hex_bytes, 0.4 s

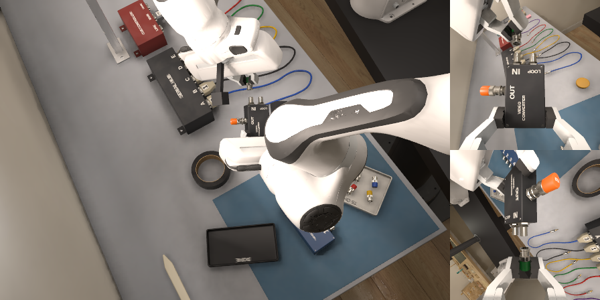R -51 802 526, 41 90 -13, -88 43 20, 13. L -31 852 419, -35 50 80, 92 36 17, 48. Camera 1096, -11 90 41, 99 12 0

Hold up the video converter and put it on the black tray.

8717F283F8417FF823FEF8007FB80B80080080087E
